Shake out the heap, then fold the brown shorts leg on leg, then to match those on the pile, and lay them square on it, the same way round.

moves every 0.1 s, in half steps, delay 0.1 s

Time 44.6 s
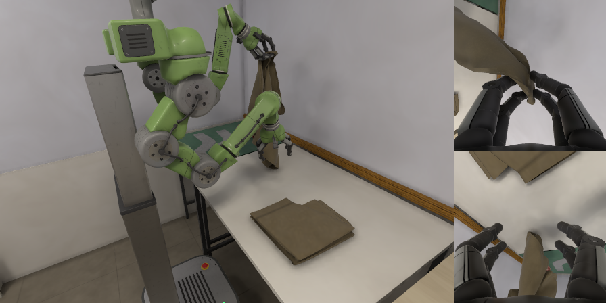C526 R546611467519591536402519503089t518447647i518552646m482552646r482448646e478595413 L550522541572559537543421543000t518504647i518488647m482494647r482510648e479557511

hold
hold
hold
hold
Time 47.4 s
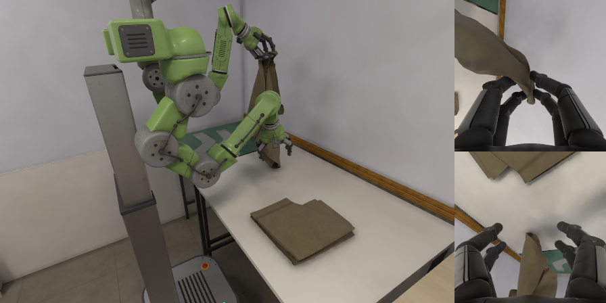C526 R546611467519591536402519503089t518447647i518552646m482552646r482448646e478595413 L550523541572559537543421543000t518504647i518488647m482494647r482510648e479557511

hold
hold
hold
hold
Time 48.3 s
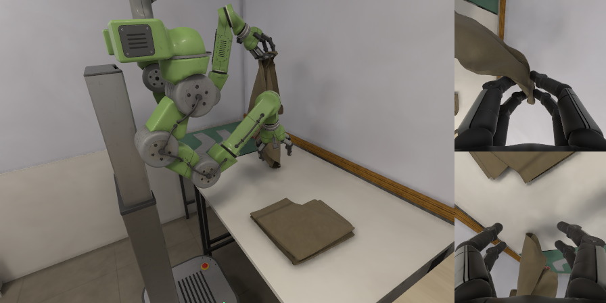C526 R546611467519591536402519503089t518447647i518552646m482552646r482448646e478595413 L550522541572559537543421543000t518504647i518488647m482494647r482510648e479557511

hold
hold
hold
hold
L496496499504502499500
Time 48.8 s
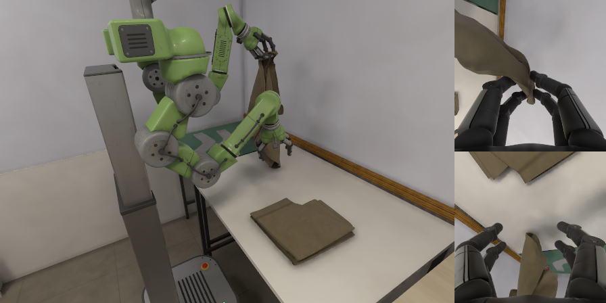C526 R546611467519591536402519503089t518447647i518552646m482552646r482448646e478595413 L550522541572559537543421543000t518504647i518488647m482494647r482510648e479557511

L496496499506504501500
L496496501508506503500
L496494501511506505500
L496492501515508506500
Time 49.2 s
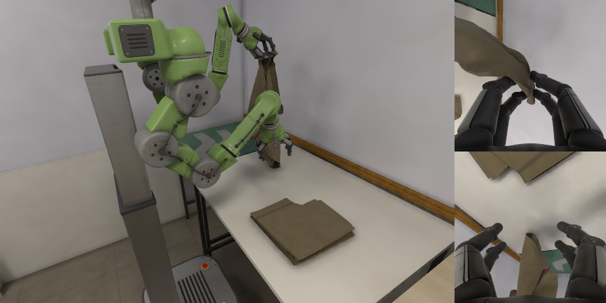C526 R546611467519591536402519503089t518447647i518552646m482552646r482448646e478595413 L549522542572558538546419538000t518504647i518488647m482494647r482510648e478558511

L496492499517512508500e508500501
L498492498519514510500e506498501
L498490498521516509500e502496500
L496490499524518511500e502498502
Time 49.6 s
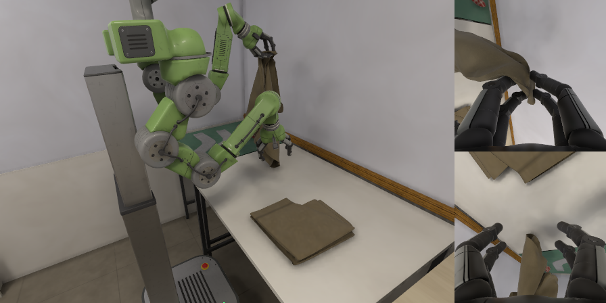C526 R546611467518591536402518503089t518447647i518552646m482552646r482448646e478595413 L549521542572558539552419525000t518504647i518488647m482494647r482510648e479557511

L494490501526518511500e504498501
L496488501526520513500
L496488499528522513500
L496488499530522512500e506498501
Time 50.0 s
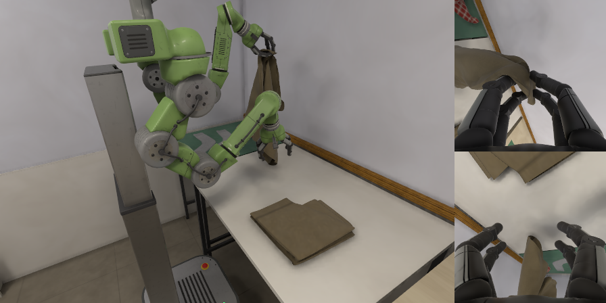C526 R546611467519591536402519503089t518447647i518552646m482552646r482448646e478595413 L549519542572557539563422499000t519504647i518488647m482494647r482510648e479555511

Re498494498 L496490501530522514500e512502500
L496488501530522514500
L496488501530522512500t500472482
L496488499528520513500
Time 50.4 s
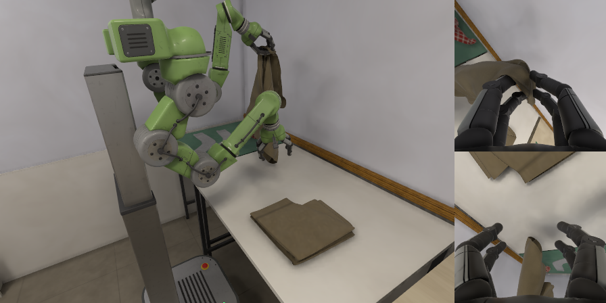C526 R546611467518591536402518503089t518447647i518552646m482552646r482448646e477594413 L549517542573556539568433471000t519504647i518488647m482495647r482510648e480554512

L494486499528520513500
L494488499528520513500e506498503
L496490501526520511500
L498490500524518511500
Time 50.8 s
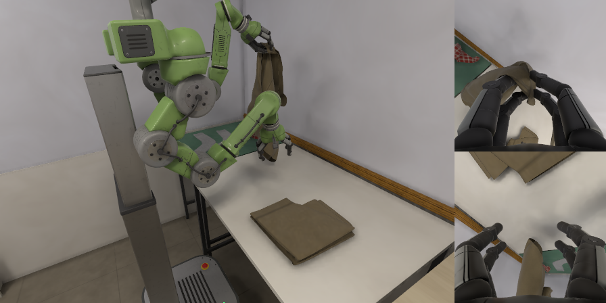C526 R546611467519591536402519503089t518447647i518552646m482552646r482448646e477594413 L549515542574555539567448448000t519504647i518488647m482495647r482510648e480553512

L496490501523516509500
L496492499521514507500e504498501
L496492499517512508500e508498503
L496492499515510506500e506496503
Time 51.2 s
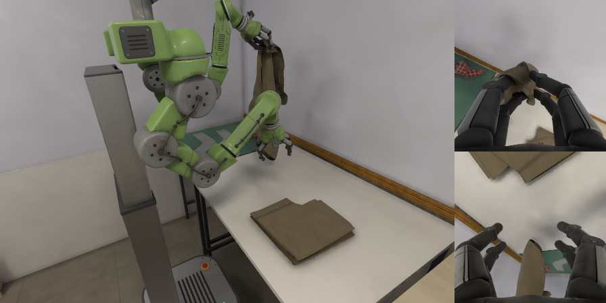C526 R546611467519591536402519503089t518447647i518552646m482552646r482448646e477594413 L549513542574554539563462433000t519504647i518488647m482495647r482510648e480552512

L496494501513510504500
L496494499509508505500
L496496499506504503500
L496496499
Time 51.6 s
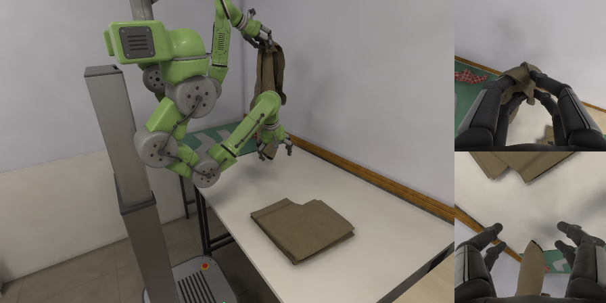C526 R546611467519591536402519503089t518447647i518552646m482552646r482448646e477595413 L549512542574555539560470426000t519504647i518488647m482495647r482510648e480552512

hold
hold
hold
hold
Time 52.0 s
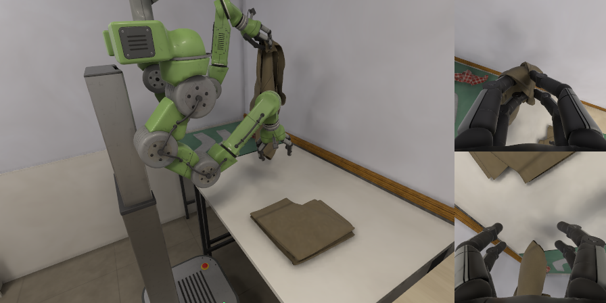C526 R546611467519591536402519503089t518447647i518552646m482552646r482448646e477594413 L549512542574554539560471426000t519504647i518488647m482495647r482510648e480552512

hold
hold
hold
hold
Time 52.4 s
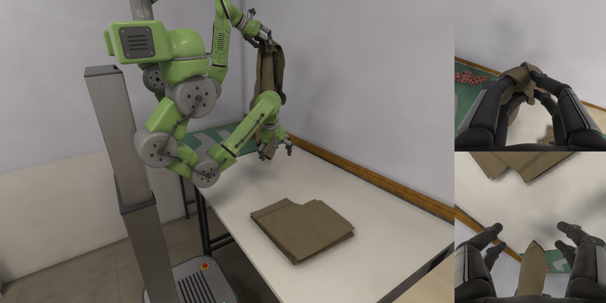C526 R546611467519591536402519503089t518447647i518552646m482552646r482448646e477594413 L549512543574554539560471426000t519504647i518488647m482495647r482510648e480552512

hold
hold
hold
hold
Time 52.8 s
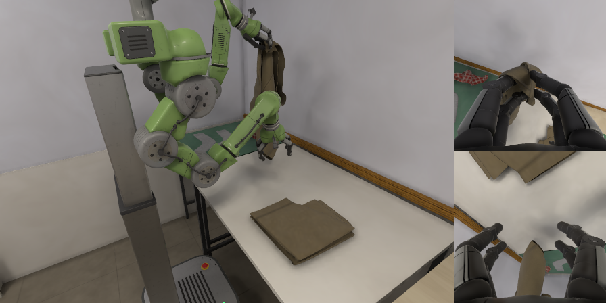C526 R546611467519591536402519503089t518447647i518552646m482552646r482448646e477594413 L549512543574554539560471426000t519504647i518488647m482495647r482510648e480552512

hold
hold
hold
hold
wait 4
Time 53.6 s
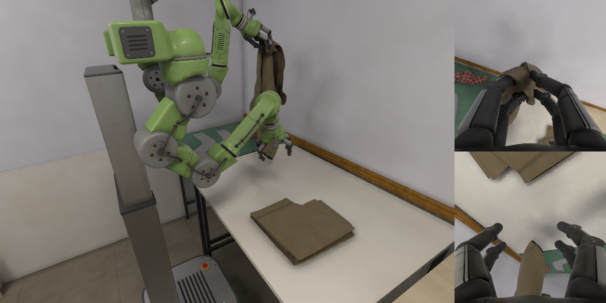C526 R546611467519591536402519503089t518447647i518552646m482552646r482448646e477594413 L549512543574554539560471426000t519504647i518488647m482495647r482510648e480552512

hold
hold
hold
hold
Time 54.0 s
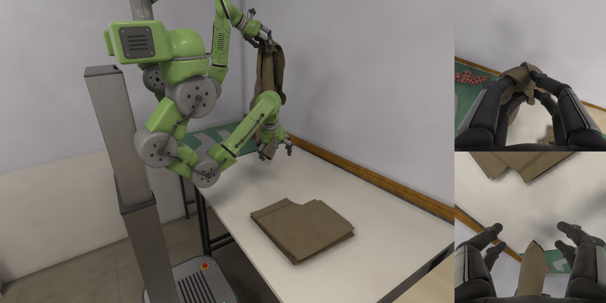C526 R546611467519591536402519503089t518447647i518552646m482552646r482448646e477594413 L549512543574554539560471426000t519504647i518488647m482495647r482510648e480552512

hold
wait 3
R500502498498498498500
R505506495495496495500
R513510494494494489500
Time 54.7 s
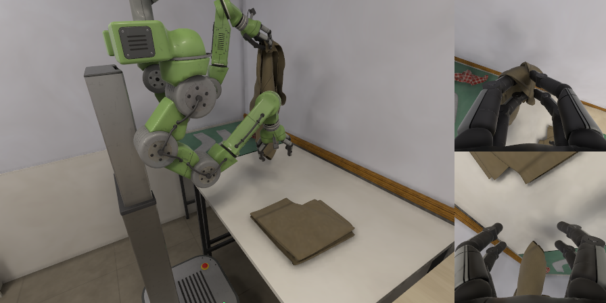C526 R546611467519592536402519503089t518447647i518552646m482552646r482448646e477594413 L549512542574554539560471426000t519504647i518488647m482495647r482510648e480552512

R521514491490492483500
R527518488487488479500
R533522488483484476500
R539522487480482472500
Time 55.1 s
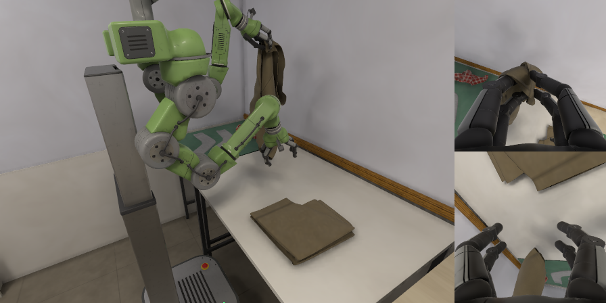C526 R552615465528591530405532492090t518447647i518552646m482552646r482448646e477596412 L549512543574554539560471426000t519504647i518488647m482495647r482510648e480552512

R545522486478478469500
R549520486473476463500e493510495
R551518487471472459500e489510493
R552514493468468458500
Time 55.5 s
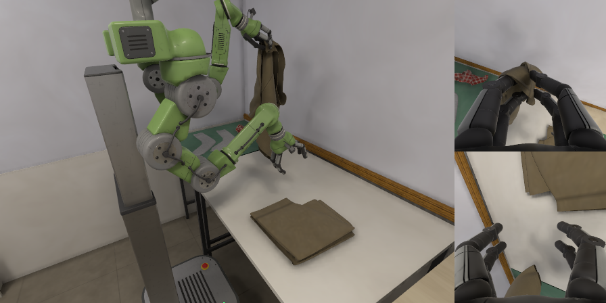C526 R564620462546587519419550469090t518447647i518553646m482552646r482448646e476599412 L549512543574554539560471426000t519504647i518488647m482495647r482510648e480552512

R554508497464466454500
R555500503459462449500
R554492509457458447500
R550482516452456444500
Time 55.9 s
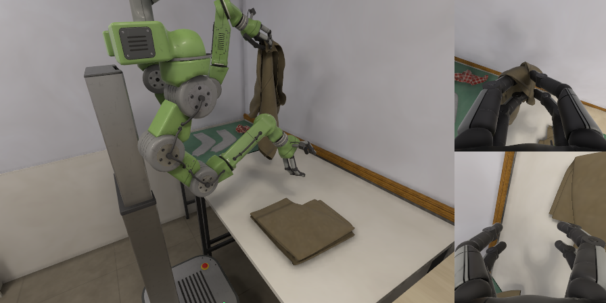C526 R575622462566574513447559439090t518447647i518553646m482553646r482448646e475602411 L549512542574554539560471426000t519504647i518488647m482495647r482510648e480552512

R545468522448454440500
R542452525443454437500
R538436525439454431500
R530420526432458426500
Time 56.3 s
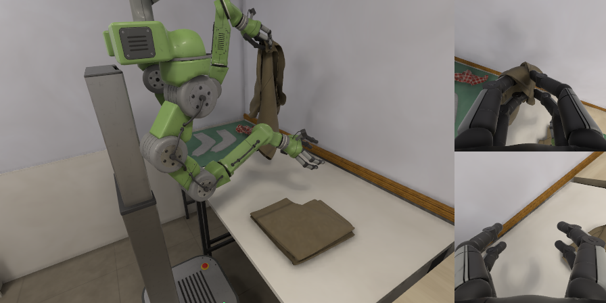C526 R588612467590541517503535406090t518447647i518553646m482553646r482448646e473605410 L549512543574554539560471426000t519504647i518488647m482495647r482510648e480552512

R521404521423464421500
R512390519418470416500
R502380518414476410500
R489378522413484408500
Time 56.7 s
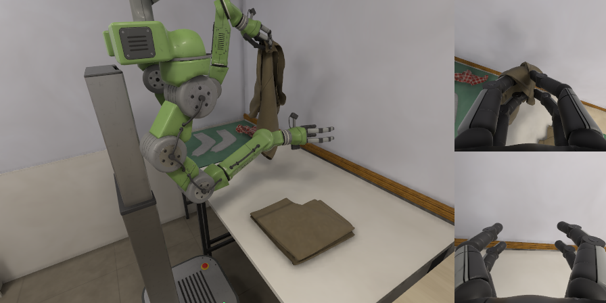C526 R593590473595498531528466410090t518447647i518553646m482553646r482448646e472606409 L549512543574554539560471426000t519504647i518488647m482495647r482510648e480552512

R477382527415492406500
R469390538419496406500
R460406552426496409500e531520518
R456422562430494414500
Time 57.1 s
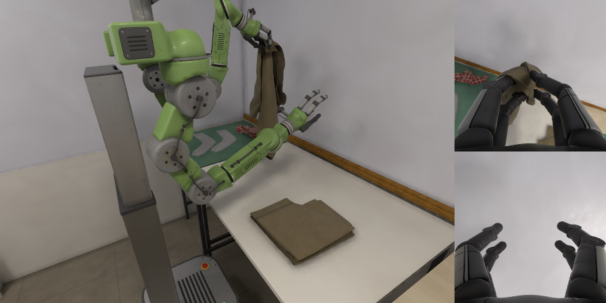C526 R587565481578462550488413452090t518447647i518553646m482553646r482448646e474609411 L549512542574554539560471426000t519504647i518488647m482495647r482510648e480552512

R449432571432492414500
R449458575437488421500 L496498499
R453478573442486429500
R458496568443486437500
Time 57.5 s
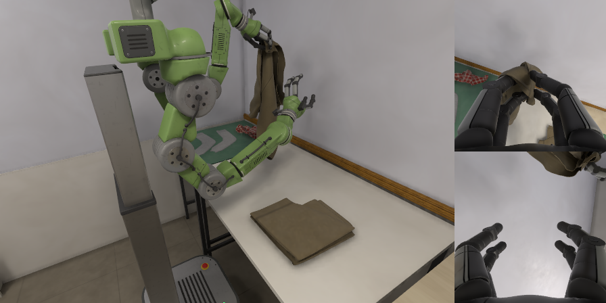C526 R577554495550453572442419487090t518447647i518553646m482553646r482448646e481608415 L549512543574554539560471426000t519504647i518488647m482495647r482510648e480552512

R463508559446486442500
R468518549449486448500
R473526540451486452500
R478530529454486458500
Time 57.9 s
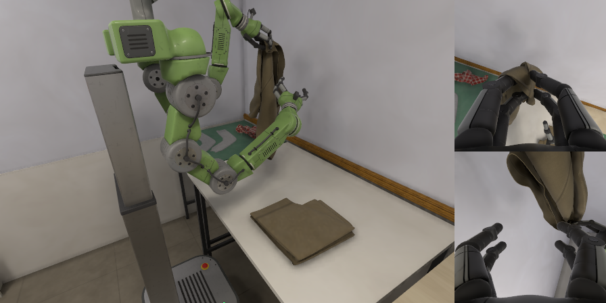C526 R568557511522472594411456508090t518447647i518553646m482553646r482448646e490606419 L549512543574554539560471426000t519504647i518488647m482495647r482510648e480552512

R484530518457488463500
R489530511461490467500
R493530505468490472500
R494524501473492477500
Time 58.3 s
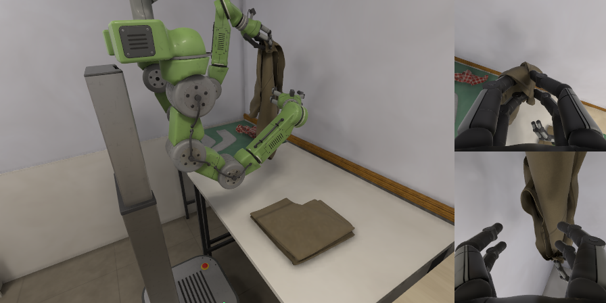C526 R565565515510497600402485509090t518447647i518553646m482553646r482448646e497603422 L549512543574554539560471426000t519504647i518488647m482495647r482510648e480552512

R496520499476494483500
R498516498482494486500
R498510498487496490500
R498504498
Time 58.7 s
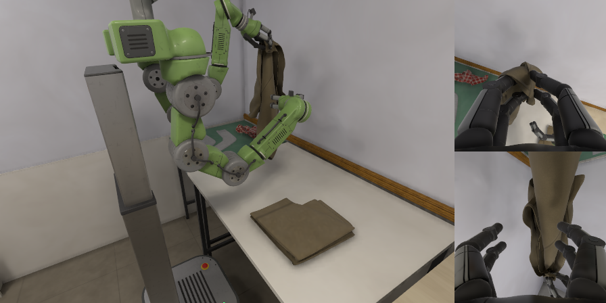C526 R565570515505512599400499506090t518447647i518553646m482553646r482448646e501601424 L549512543574554539560471426000t519504647i518488647m482495647r482510648e480552512

hold
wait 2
R497500504t500507500i500494500m500494500r500506500
R497500510t500513500i500488500m500488500r500512500
R498500516t500512500i500487500m500487500r500513500
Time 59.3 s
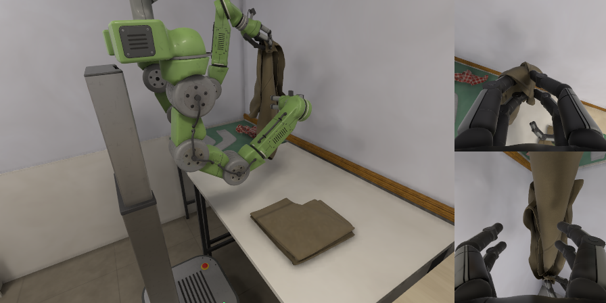C526 R565571515505514599400500506087t518449647i518551646m482551646r482449646e501601424 L549512543574554539560471426000t519504647i518488647m482495647r482510648e480552512

R498500518i500488500m500488500r500512500
R499502522t500503500i500488500m500488500r500512500
R499502526t500503500i500495500m500495500r500505500
R500502528t500504500i500495500m500495500r500505500
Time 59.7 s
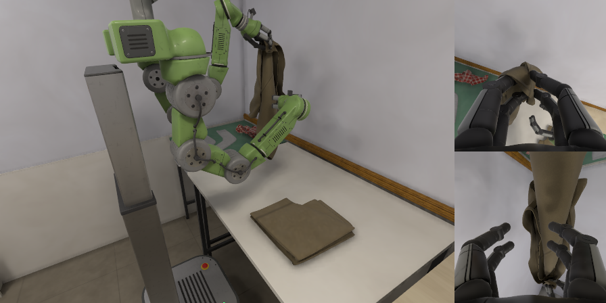C526 R565571519505514599400500505060t518460647i518536646m482536646r482464646e502601426 L549512543574554539560471426000t519504647i518488647m482495647r482510648e480552512

R500502528500500498500t500505500
R500502530t500505500
R500502532t500501500
R500502532t500506499i500491499m500491499r500509499
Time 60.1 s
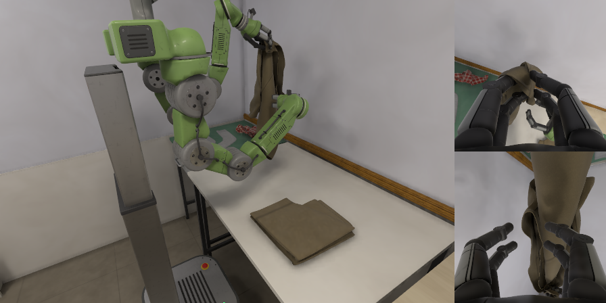C526 R566572526505514599400500505050t518466647i518532647m482532647r482468647e504600429 L549512543574554539560471426000t519504647i518488647m482495647r482510648e480552512

R500502530t500503500i500499500m500499500r500501500
R500502530t500505499i500495499m500495499r500505499
R500502530t500499500i500504500m500504500r500496500
R498502529t500499500
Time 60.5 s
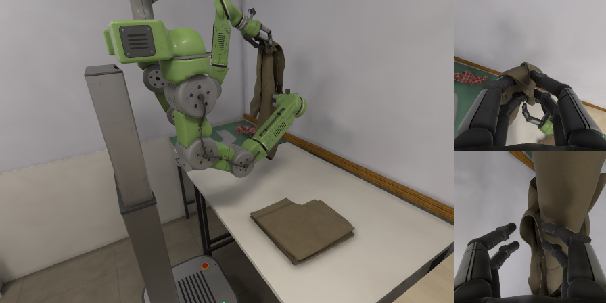C526 R566573534505514599400500505041t518470646i518528646m482528646r482473646e506599432 L549512543574554539560471426000t519504647i518488647m482495647r482510648e480552512

R497502525i500504501m500504501r500496501
R499502522
R499502520
R498500518500500500500
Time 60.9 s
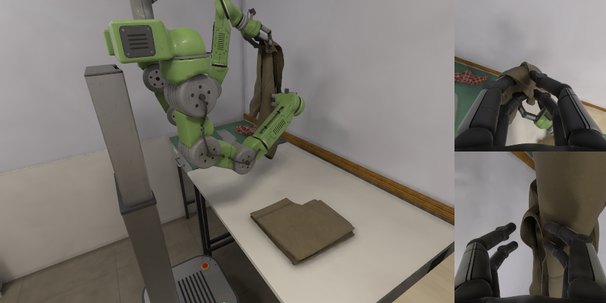C526 R566574540505514599400500505046t518469646i518531647m482531647r482469647e507598436 L549512543574554539560471426000t519504647i518488647m482495647r482510648e480552512

R498500514
R499502510
R499500508
hold
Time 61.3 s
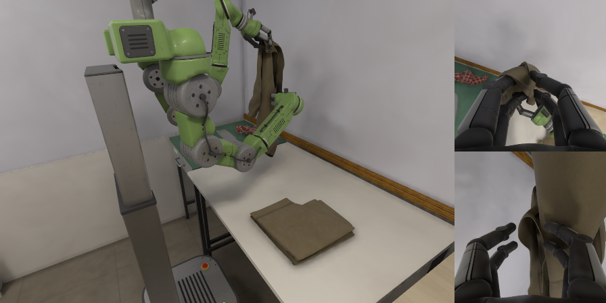C526 R567574544505514599400500505046t518469646i518531647m482531647r482469647e508597437 L549512543574554539560471426000t519504647i518488647m482495647r482510648e480552512

hold
hold
hold
hold
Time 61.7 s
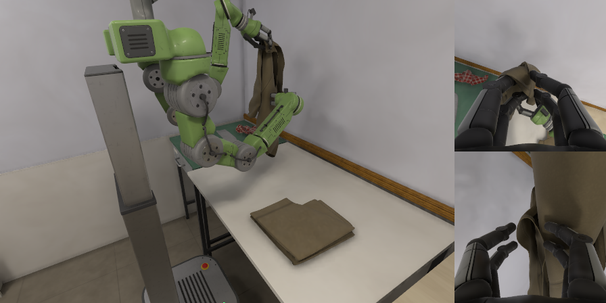C526 R567575544505514599400500505046t518469646i518531647m482531647r482469647e508597438 L549512543574554539560471426000t519504647i518488647m482495647r482510648e480552512

hold
hold
hold
hold
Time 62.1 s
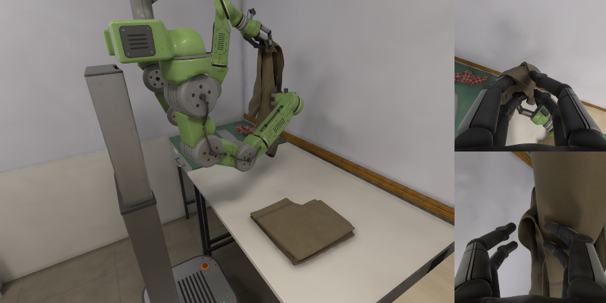C526 R567575544505514599400500505046t518469646i518531647m482531647r482469647e508597438 L549512543574554539560471426000t519504647i518488647m482495647r482510648e480552512

hold
hold
hold
hold
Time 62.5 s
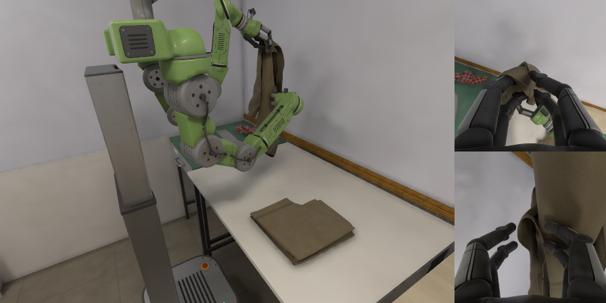C526 R567575544505514599400500505046t518469646i518531647m482531647r482469647e508597438 L549512543574554539560471426000t519504647i518488647m482495647r482510648e480552512

hold
hold
hold
hold
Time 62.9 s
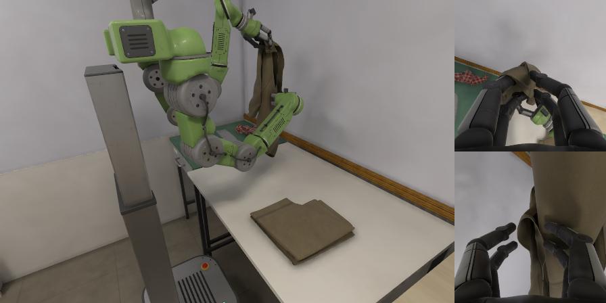C526 R567575544505514599400500505046t518469646i518531647m482531647r482469647e508597438 L549512543574554539560471426000t519504647i518488647m482495647r482510648e480552512

hold
hold
hold
hold
